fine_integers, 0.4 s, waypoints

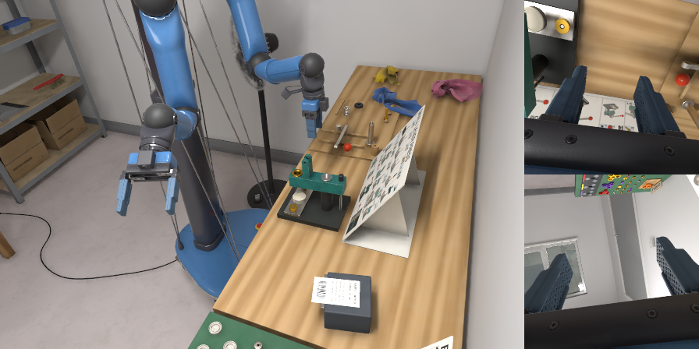R 279 -656 1168, 31 -85 -42, 94 34 0, 94. L 432 -7 992, 3 0 -100, -1 100 0, 54. Base. Camera 802 -1102 1717, -37 70 -61, 91 40 -10
27926,-65560,116811,12022,17149,-7633,9400,43214,-706,99191,-211,31120,-5,5392,0,0,0

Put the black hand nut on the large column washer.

27936,-65591,116783,12028,17153,-7638,9400,44111,12997,95487,-211,31192,83,5392,-1,-6,1
